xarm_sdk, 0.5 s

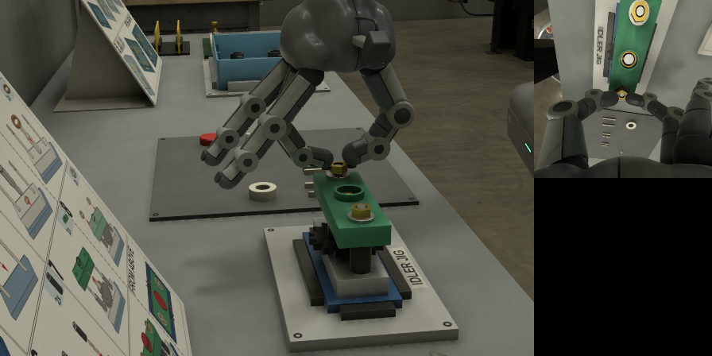R 395 254 970, 0 0 -100, 94 35 0, 10, tips 0 -19 159, 30 121 160, 0 14 160, -30 125 157. Camera 372 994 1231, 12 -93 -35, -99 -12 -2
arm.set_servo_cartesian([395.3, 253.8, 969.5, 179.8, 0.0, 110.6])
arm.set_gripper_position(54)
arm.move_thumb(0.0, -19.0, 158.7)
arm.move_index(30.3, 121.0, 160.3)
arm.move_middle(0.0, 14.0, 160.5)
arm.move_ring(-30.3, 124.7, 156.8)

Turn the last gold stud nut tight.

arm.set_servo_cartesian([394.9, 252.8, 968.5, 179.9, 0.0, 57.1])
arm.set_gripper_position(0)
arm.move_thumb(0.0, -12.9, 155.8)
arm.move_index(30.3, 114.2, 165.7)
arm.move_middle(0.0, 7.2, 156.6)
arm.move_ring(-30.3, 110.2, 168.2)
